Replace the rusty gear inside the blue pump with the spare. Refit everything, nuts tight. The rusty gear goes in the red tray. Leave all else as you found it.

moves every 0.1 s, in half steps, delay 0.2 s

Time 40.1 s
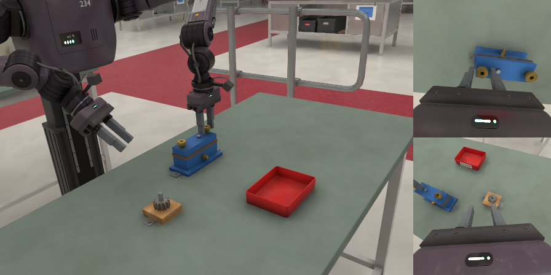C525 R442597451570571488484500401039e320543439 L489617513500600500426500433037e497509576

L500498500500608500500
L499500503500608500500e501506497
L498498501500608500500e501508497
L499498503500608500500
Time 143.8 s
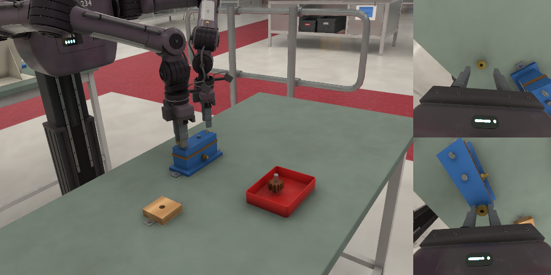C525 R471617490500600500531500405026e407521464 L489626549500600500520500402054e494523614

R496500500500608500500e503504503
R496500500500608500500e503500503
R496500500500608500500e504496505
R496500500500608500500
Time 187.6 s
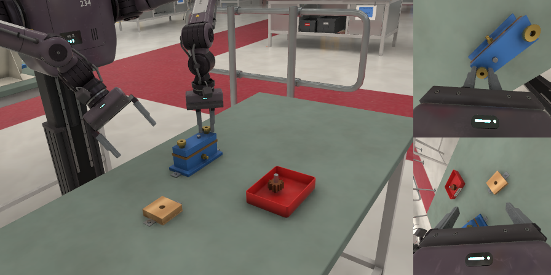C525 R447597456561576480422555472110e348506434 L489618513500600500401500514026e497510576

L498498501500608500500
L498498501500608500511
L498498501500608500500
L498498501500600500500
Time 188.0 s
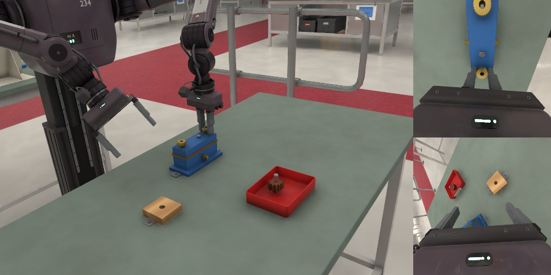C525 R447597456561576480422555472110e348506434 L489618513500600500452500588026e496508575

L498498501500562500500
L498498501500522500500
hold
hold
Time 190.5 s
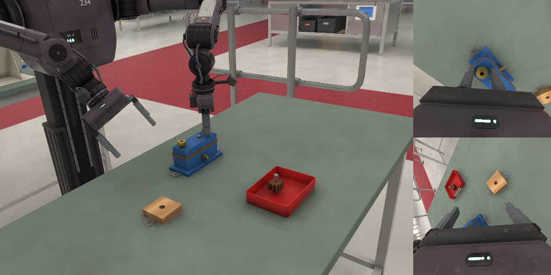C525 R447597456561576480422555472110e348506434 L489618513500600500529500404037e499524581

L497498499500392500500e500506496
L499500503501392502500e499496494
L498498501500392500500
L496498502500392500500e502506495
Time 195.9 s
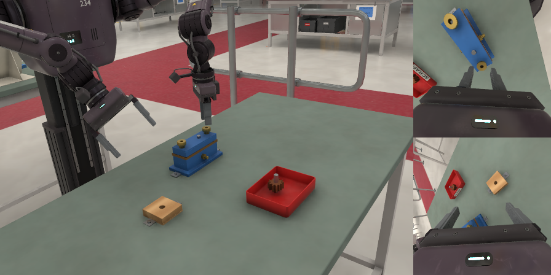C525 R447597456561576480422556472110e348506434 L490607514500600499467501594038e496502580

L522486530476444511540e504542599
L529490535474442511540
L531488535474442510540
L528490534475442509537
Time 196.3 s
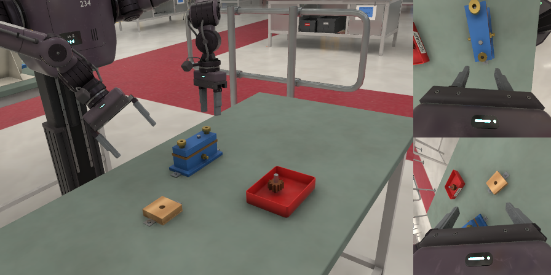C525 R447597456561576480422555472110e348506434 L496604520497598479426512566080e496509602

L527488532475442509500
L530488533475440509500
L531490535475442509500
L531490535474442511500
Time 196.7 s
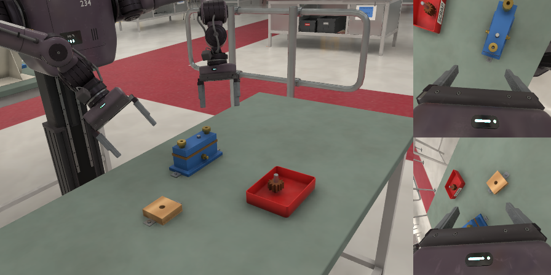C525 R447597456561576480422555472110e348506434 L502602526503593463406515530110e490518624

L532488534474442510500
L533486536475440509500
L532488538475442509500
L531488536475444509500
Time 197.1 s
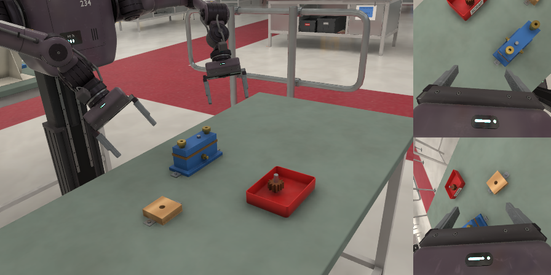C525 R447597457561576480422555472110e348506434 L510599534515585449402508484110e478525640

L530488533477448508500e454528534
L522490525484458507500
L514492518489472505500
L507498510495484502500
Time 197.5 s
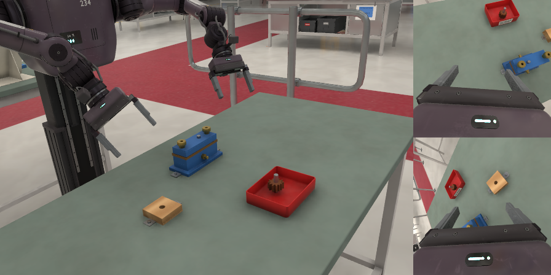C525 R447597457561576480422555472110e348506434 L517597541531578445415496447110e468531648

hold
hold
hold
hold
hold
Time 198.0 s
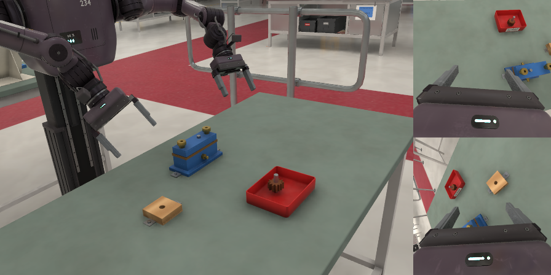C525 R447597456561576480421555472110e348506434 L518597543534577445419494441110e466532649

L496496500
hold
hold
hold
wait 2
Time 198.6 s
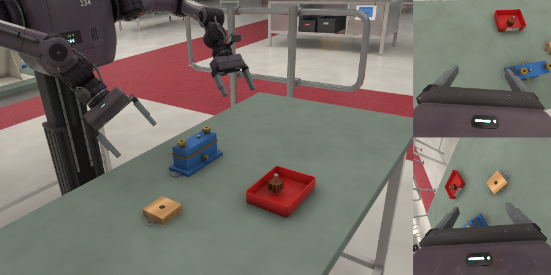C525 R447597456561576480421555472110e348506434 L518597542534577445419494441110e466532649

hold
hold
hold
L496498500
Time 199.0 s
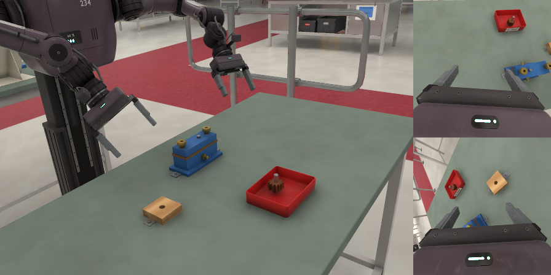C525 R447597456561576480421555472110e348506434 L518597542534577445419494441110e466532649

hold
hold
hold
hold
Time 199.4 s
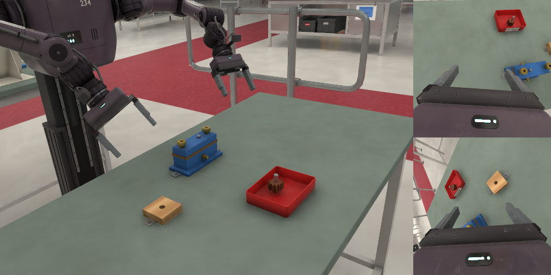C525 R447597456561576480421555472110e348506434 L518597542534577445419494441110e466532649

done
